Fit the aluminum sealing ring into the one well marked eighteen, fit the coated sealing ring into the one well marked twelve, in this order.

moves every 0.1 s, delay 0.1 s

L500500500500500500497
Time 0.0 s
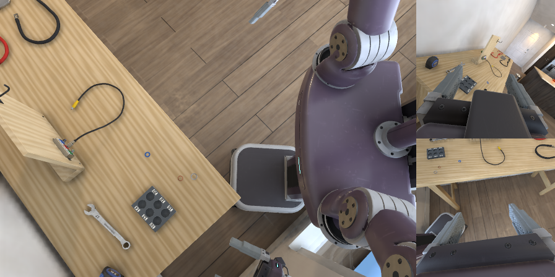C577 R527673393438573470441483579094e571568384 L510672216410507543538466586094e561601184

L498504504499502500500
L495510511497504499491
R500499500 L491518519495507499500
L488525525492511498485
L488527527490513498500
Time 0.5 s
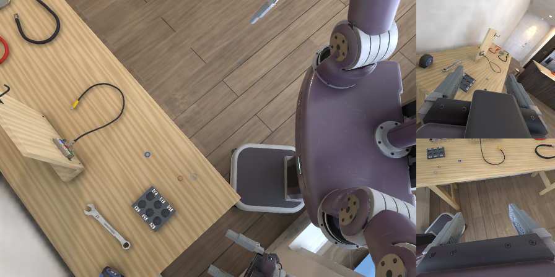C577 R527673393438573470441483579094e571568384 L507678222414510550545471584079e556604185

L488525526489514497494
L490524525489515497500
L491522524489515497493
L491521522489514497500
L491520521489514497494
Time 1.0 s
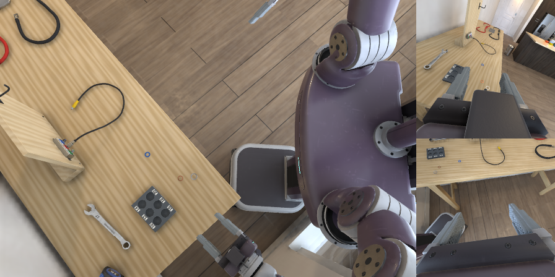C577 R527673393438573470441483579094e571568384 L500693237432526569568486572066e538609194

L491520521489515498500
L491521521489515498494
L492520520490514497500
L492520521489514497493
L492520521489514498500
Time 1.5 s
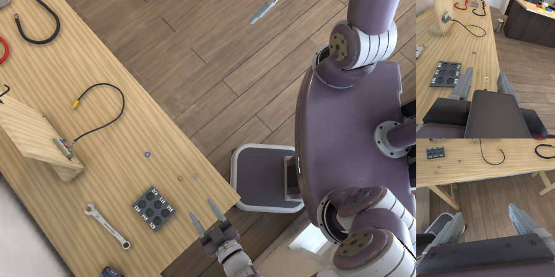C577 R527673393438573470441483579094e571568384 L496703248452541577583494555047e528611202

L492521521489514498494
L492522522489514497500
L491523523489515497494
L490526525490514498500
L489527527490513498500
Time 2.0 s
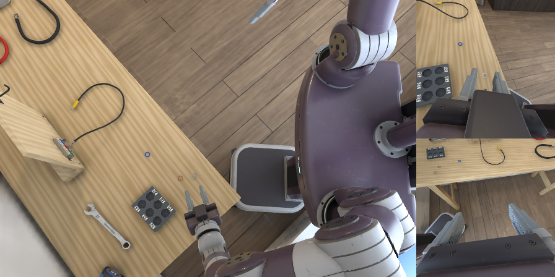C577 R527673393438573470441483579094e571568384 L490717262478560577596500528035e515615220

L490524524491511498500
L493519519494508499500
L496511511497504500500
L499504503498501500497
hold
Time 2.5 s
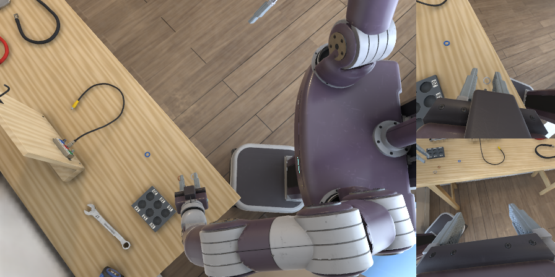C577 R527673393438573470441483579094e571568384 L486726271489568573599500515032e510621230

hold
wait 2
R501499499
hold
L502499498
L502498498
